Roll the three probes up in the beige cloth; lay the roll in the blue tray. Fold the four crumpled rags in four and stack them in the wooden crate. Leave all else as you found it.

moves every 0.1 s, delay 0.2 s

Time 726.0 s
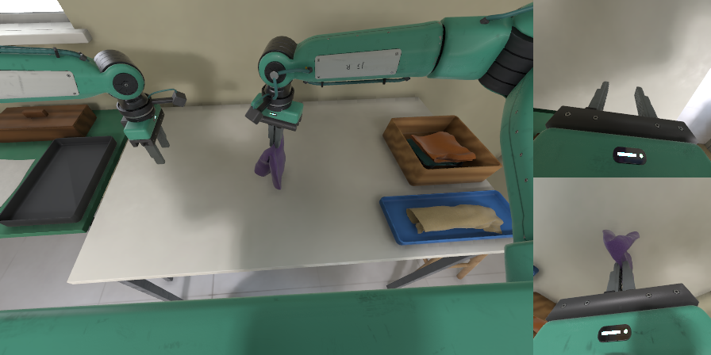C553 R511607359499600500413499549003e598536330 L433613352501600500505500400049e365530294 E497553

R519488504500520500500e513491492
R519489503500519500500
R519489503500519500500
R519489504500520500500
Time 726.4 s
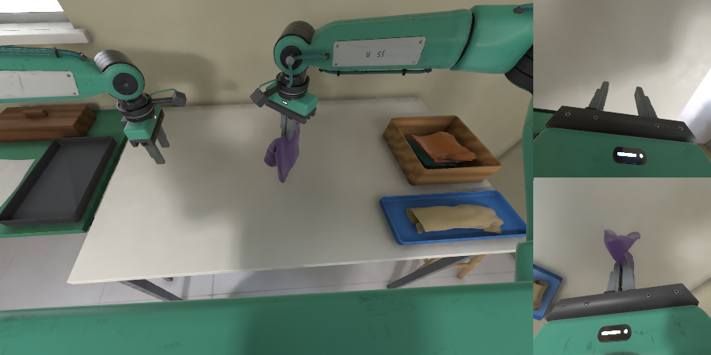C553 R519602361500600500431500572003e604532326 L433613352501600500505500400049e365530294 E497553

R519490504500520500500
R519492504500520500500
R519492504500520500500
R518492504500520499500
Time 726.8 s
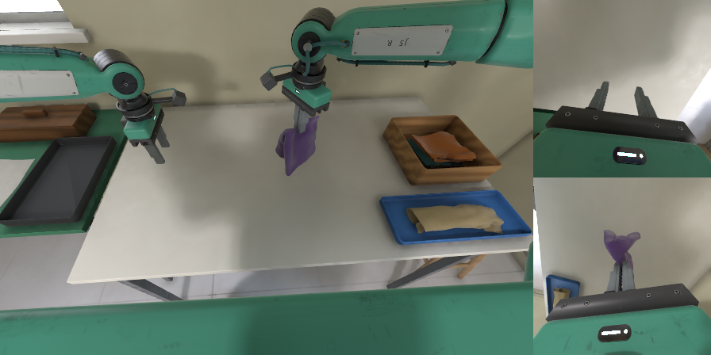C553 R525598363500600500451500587003e610531323 L433613352501600500505500400049e365530294 E497553

R518492504500519499500e509494493
R518493504500519500500e509495493
R519493504500520500500e511496492
R519495504500520500500
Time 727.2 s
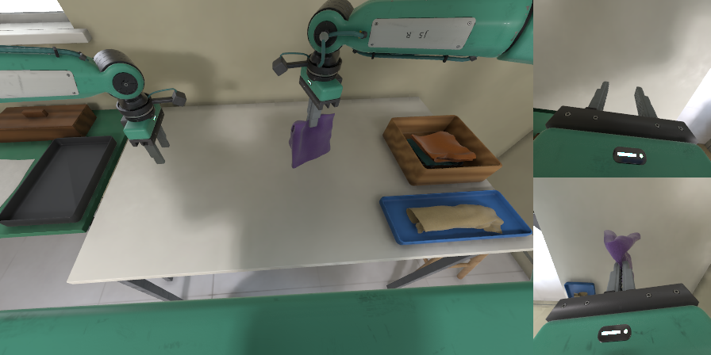C553 R533596365500600500478500598003e614528319 L433613352501600500505500400049e365530294 E497553

R519495504500520500500
R519495504500519500500
R518495504500519500500
R518496504500520499500
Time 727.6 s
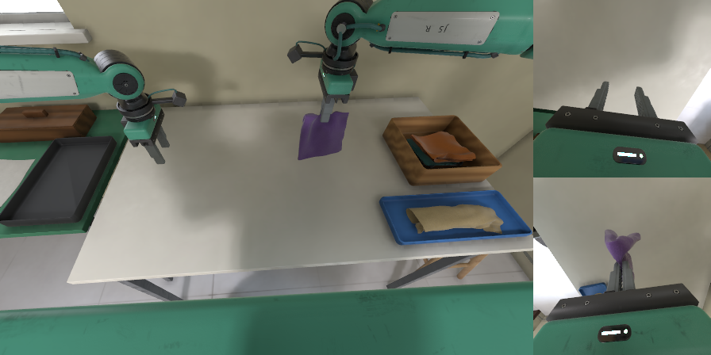C553 R542593367500600500511500599003e619528316 L433613352501600500505500400049e365530294 E497553

R518496504500520499500
R519496504501520500500
R519496504501520500500e508497492
R518497503500519500500e507497493
